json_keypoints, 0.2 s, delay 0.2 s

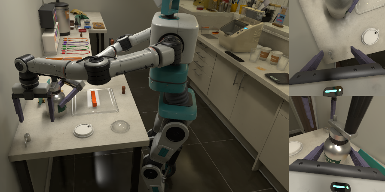R 598 193 874, 42 78 -46, 88 -48 0, 99. L 588 379 896, 0 0 -100, -97 -22 0, 116. Base. Camera 73 1150 1521, 6 -86 -50, -99 -11 7
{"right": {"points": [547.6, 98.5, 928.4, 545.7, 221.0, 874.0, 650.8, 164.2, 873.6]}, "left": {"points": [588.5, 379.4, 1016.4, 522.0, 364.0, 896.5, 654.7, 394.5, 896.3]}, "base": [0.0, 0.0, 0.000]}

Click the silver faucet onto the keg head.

{"right": {"points": [547.6, 99.3, 928.4, 550.4, 219.4, 874.1, 646.6, 167.3, 873.9]}, "left": {"points": [586.6, 407.2, 993.2, 522.7, 384.8, 872.9, 651.3, 429.5, 873.4]}, "base": [-0.2, 0.0, 0.000]}
